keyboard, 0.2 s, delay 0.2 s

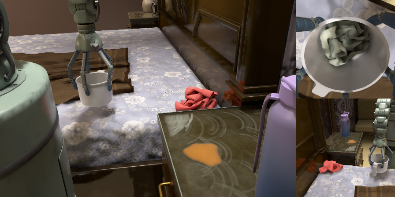R -214 371 908, 0 100 -1, -88 1 48, 118, tips 0 -66 192, 63 -21 191, 38 52 191, -38 52 191, -62 -20 191. Camera 491, -2 43 90, 100 4 0

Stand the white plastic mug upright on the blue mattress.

> a1 f12 w1 x15
